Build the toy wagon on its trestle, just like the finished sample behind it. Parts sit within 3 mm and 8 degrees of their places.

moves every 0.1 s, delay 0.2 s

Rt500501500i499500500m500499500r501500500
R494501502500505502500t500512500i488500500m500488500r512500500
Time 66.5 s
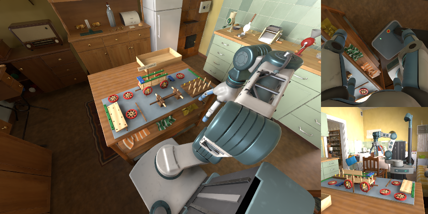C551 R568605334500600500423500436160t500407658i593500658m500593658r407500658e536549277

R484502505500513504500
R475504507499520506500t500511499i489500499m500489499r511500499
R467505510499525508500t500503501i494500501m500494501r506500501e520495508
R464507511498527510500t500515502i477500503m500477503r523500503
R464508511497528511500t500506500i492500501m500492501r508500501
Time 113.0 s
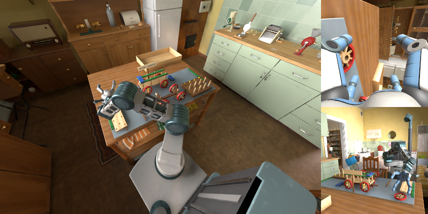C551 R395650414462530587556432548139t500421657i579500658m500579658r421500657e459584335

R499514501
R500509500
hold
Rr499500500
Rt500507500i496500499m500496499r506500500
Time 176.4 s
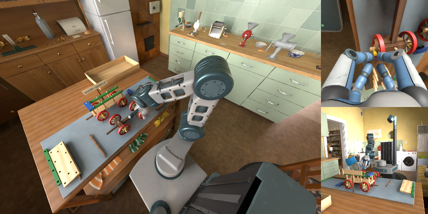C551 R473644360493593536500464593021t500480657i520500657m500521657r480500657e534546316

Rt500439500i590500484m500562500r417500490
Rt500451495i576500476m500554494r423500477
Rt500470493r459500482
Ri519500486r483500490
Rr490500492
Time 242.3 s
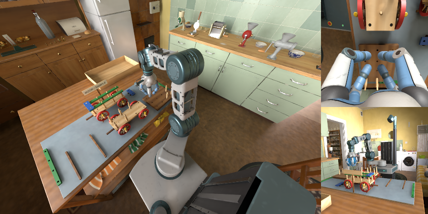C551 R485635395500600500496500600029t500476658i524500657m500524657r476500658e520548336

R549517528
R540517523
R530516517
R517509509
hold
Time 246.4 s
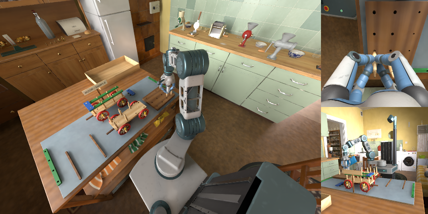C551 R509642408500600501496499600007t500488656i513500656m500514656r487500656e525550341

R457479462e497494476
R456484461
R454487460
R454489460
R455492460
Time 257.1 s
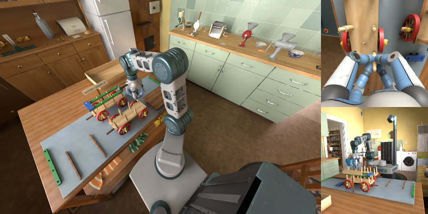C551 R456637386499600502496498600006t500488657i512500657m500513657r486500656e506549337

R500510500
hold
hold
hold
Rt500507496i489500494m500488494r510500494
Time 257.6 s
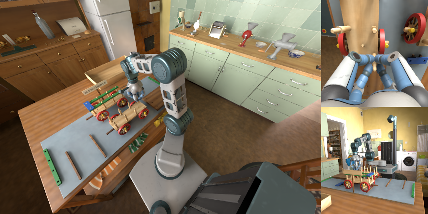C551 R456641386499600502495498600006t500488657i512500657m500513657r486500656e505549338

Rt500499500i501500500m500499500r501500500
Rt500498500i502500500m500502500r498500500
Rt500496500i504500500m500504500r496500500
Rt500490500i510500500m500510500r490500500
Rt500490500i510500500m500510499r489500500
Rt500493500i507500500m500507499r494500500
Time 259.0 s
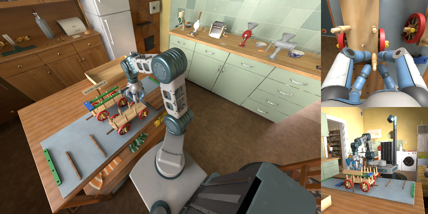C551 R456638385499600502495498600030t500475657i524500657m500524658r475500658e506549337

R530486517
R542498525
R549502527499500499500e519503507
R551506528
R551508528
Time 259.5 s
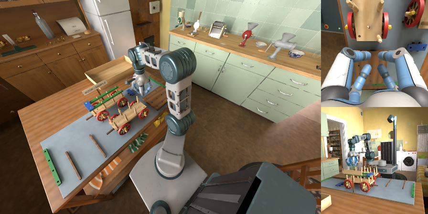C551 R473630395499600501495499600030t500475657i524500657m500524658r475500658e514548337

R550510528
R550511528
R550512528
R550513528500500499500
R549516527
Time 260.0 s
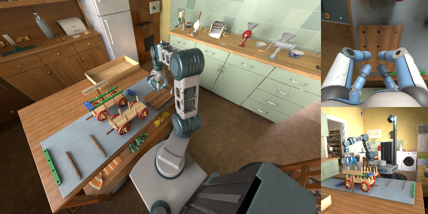C551 R499635409499600501495499600030t500475657i524500657m500524658r475500658e522551343

R546518526
R538518521500500500500
R528515516
R515509509e508508508
hold
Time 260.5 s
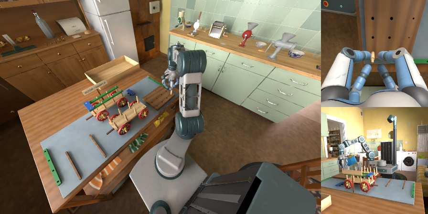C551 R521644421499600499495501600030t500475657i524500657m500524658r475500658e528556353

hold
hold
R500500500
R500505499
R500513499
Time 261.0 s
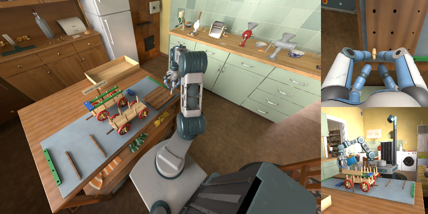C551 R522645422499600500495500600030t500475657i524500657m500524658r475500658e530557354

R499519500500501499500
R499520500
R499516500500500500500
R500512499
R501507500
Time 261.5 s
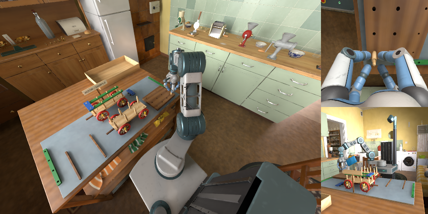C551 R522653422500600500496500600030t500475657i524500657m500524658r475500658e529559356

R500503500
hold
Rt500505500i495500500m500494500r507500500
R500500500t500511500i488500500m500488500r513500500
R500501500t500511500m500488500
Rt500502499i497500498m500496498r504500498
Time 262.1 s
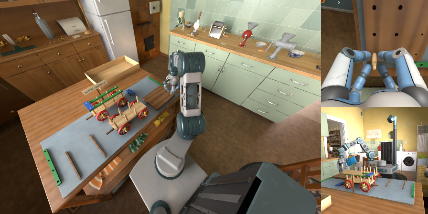C551 R522655422500600500496500600025t500478657i522500657m500522658r478500658e529559357

Rt500506497i490500495m500489494r511500494
Rt500511494i483500490m500482490r518500489
Rt500514493i478500488m500478488r522500487
hold
hold
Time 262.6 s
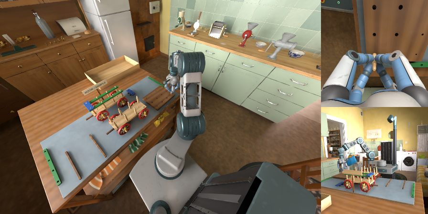C551 R522655422500600500496500600007t500486656i513500656m500512656r487500656e529559357

R500481500r521500488
R498464498
R486462487
R473473476
R461479466
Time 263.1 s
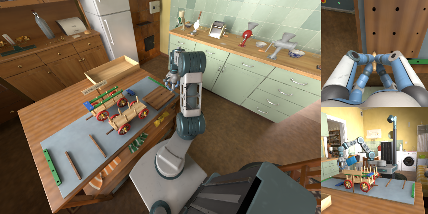C551 R521646421500600500496500600007t500486656i513500656m500512656r487500656e529556352

R455482460
R452484458e492488471
R451487458e494491474
R452489457
R450491457
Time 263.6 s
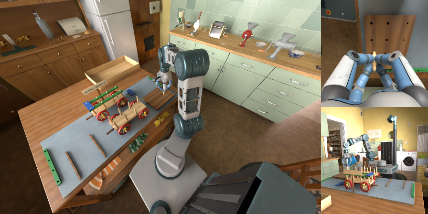C551 R500636402500600501496499600007t500486656i513500656m500512656r487500657e524549336

R450493457
R452496458
R459500464498500501500
R469504472
R483503485
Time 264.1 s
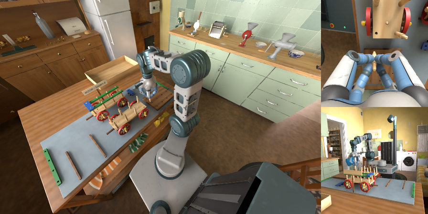C551 R474632380500600500496500600007t500486656i513500656m500512656r487500657e519546328

hold
R499500500
hold
hold
hold
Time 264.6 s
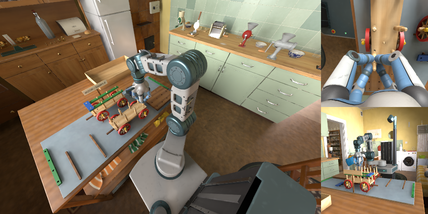C551 R468633375499600499496501600007t500486656i513500656m500512656r487500657e518546328

R500505501501500500500
R500510501502500499500
R500511500
R500510500
R501512500
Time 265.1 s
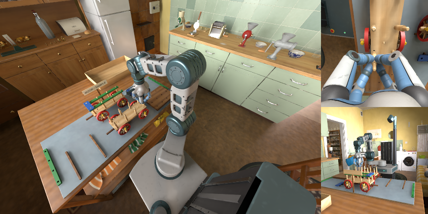C551 R468636375500600501496499600007t500486656i513500656m500512656r487500657e517546328

R500514500
R500510500
hold
hold
hold
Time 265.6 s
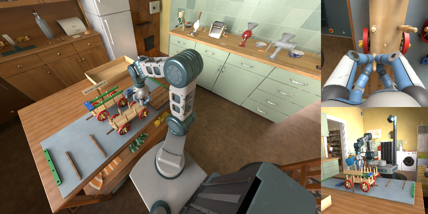C551 R468641375500600501496499600007t500486656i513500656m500512656r487500657e516547329

hold
Rt500506497i489500494m500489494r511500494
Rt500500499i499500500m500499500r501500500
Rt500498500i502500500m500502500r498500500
Rt500496500i504500500m500504500r496500500
Rt500492501i508500500m500510500r490500500
Rt500491501i509500500m500511500r490500500
Rt500495501i507500501m500508500r493500500
Rm500503500
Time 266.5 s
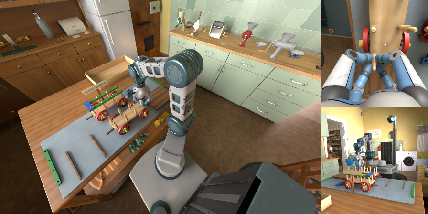C551 R468641375500600501496499600021t500479657i519500657m500519657r480500657e516547329

hold
hold
R500480500t500499500
R500461500
R500462500
R500476500
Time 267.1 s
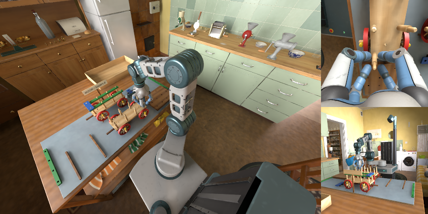C551 R468636375500600501496499600029t500476657i524500657m500524657r476500657e518546327

R499489500
hold
hold
hold
B504500505
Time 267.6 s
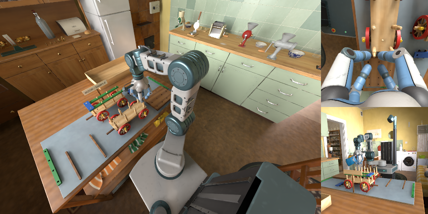C551 R468627375500600501496499600030t500475657i524500657m500524657r476500657e519546326

B513500517
B521501529
R498501501 B521501529
B512500516
R502499499
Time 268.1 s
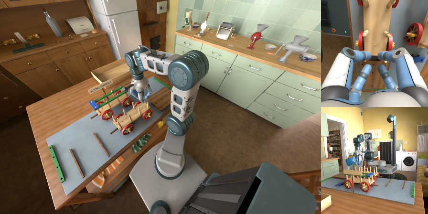C551 R468627375500600500496500600030t500475657i524500657m500524657r476500657e519546325

hold
hold
hold
hold
Rr499500501
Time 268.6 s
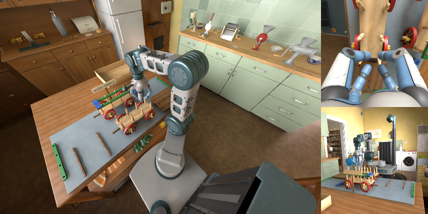C551 R468627375500600501496499600030t500475657i524500657m500524657r476500657e519546326

Rt500492503i513500504m500509503r488500504
Rt500471507i539500507m500530507r458500507
Rt500448504i570500498m500553504r428500497
Rt500445498i581500481m500558498r423500484
Rt500460493i562500476m500543494r444500479
Rr466500480
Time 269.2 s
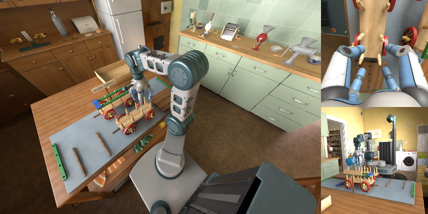C551 R468627375500600501496499600107t500435664i574500663m500561664r424500663e519546326

Ri514500490r482500487
Ri507500494
R501500501t500504500m500496499
R506502512500502500500t500512500m500489499
R512504524500505500500t500512500m500489500
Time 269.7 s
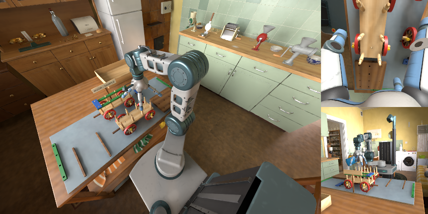C551 R468627375500600501496499600160t500407657i622500640m500593658r377500639e519546326

R516506532500507500500t500511500m500489500
R517507534500507500500t500511500m500489500
R517508534500507500500t500512500m500489500
R516510533501507500500t500511500m500489500
R516512533501507500500t500511500m500489500
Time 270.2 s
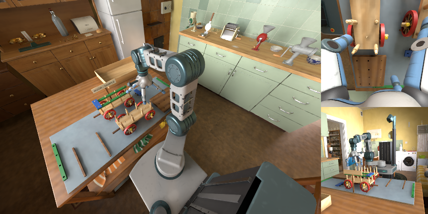C551 R475630389500600500505500600132t500425658i624500638m500576658r376500638e516547333

R517512532501507500500t500511500m500489500
R517513533501507500500t500511500m500489500
R516513533501507500500t500512500m500489500
R516513532500507500500t500512500m500489500
R516513532500507500500t500512493m500488499
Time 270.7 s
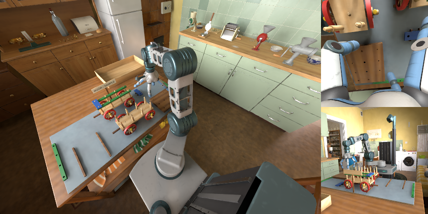C551 R484636406500600500518500598098t500443658i624500638m500560658r376500638e514551345

R516514532501507500500t500512482m500488493
R516514532501507500500t500513474m500488485
R516514532501507500500t500512478m500488476
R516514532501507500500t500511487m500488476
R515514532501506500500t500509495m500489483
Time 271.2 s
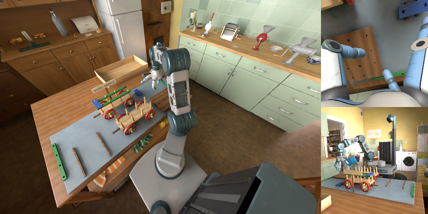C551 R493643423500600499530501595058t500465636i624500638m500542648r376500638e513558359

R515515531501506499500m500489492e503522525
R516515531501507499500t500502498m500500499e503524525
R517516531501507500500t500501500m500496499
R515516532501507500500t500502499i499500500m500497497
R515517532501507500500t500504498i496500503m500492495r503500503
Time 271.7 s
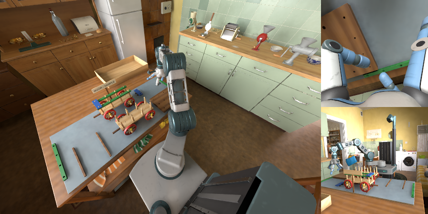C551 R501651440500600499542500591035t500475627i624500638m500529629r376500638e514569373

R515518531501507500500t500501500i500500499m500498499r500500499
R515519530501507500500t500499501i502500499m500500501
R513519528501506500500t500498502i502500499
R511518525501506500500i501500499
R507512516m500500501
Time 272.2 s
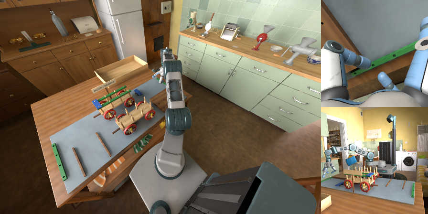C551 R509660456500600499553501585029t500477627i624500638m500524626r376500639e514588386

hold
hold
hold
R500500501
hold
